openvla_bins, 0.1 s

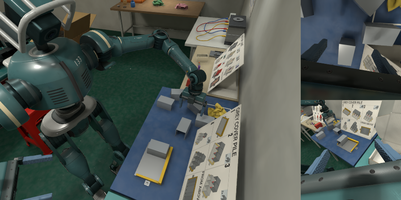R -290 216 500, 88 -2 47, 38 63 -68, 110. L 220 52 954, 0 75 66, 85 34 -40, 110. Base. Camera 826, -4 -72 -70

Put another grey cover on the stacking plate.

128 128 128 128 128 128 255 144 127 128 123 120 124 255 128 128 128
